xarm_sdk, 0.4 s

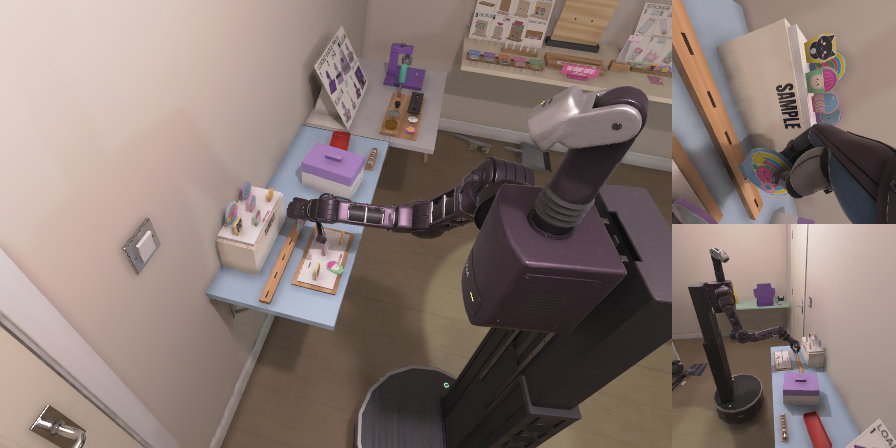R 506 -405 105, -2 -59 -81, 99 -9 4, 0, tips 13 35 103, 19 45 105, 5 45 104, -8 34 50, -18 34 45. Base. Camera 357 442 1019, 3 -67 -74, -100 -9 4
arm.set_servo_cartesian([505.8, -404.7, 105.5, 177.1, 35.9, 83.0])
arm.set_gripper_position(0)
arm.move_thumb(12.6, 34.5, 103.5)
arm.move_index(19.1, 45.0, 104.9)
arm.move_middle(5.2, 44.7, 104.5)
arm.move_ring(-8.4, 34.2, 50.5)
arm.move_little(-17.8, 33.5, 45.3)
base.move(0.0, 0.0, 0.0)

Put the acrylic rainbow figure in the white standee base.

arm.set_servo_cartesian([483.8, -315.5, 100.6, 183.9, 31.3, 86.6])
arm.move_thumb(17.6, 66.8, 83.1)
arm.move_index(15.9, 27.7, 96.0)
arm.move_middle(3.7, 28.6, 94.6)
arm.move_ring(-8.3, 35.2, 48.0)
arm.move_little(-17.9, 34.5, 42.8)
base.move(0.0, -0.2, 0.0)
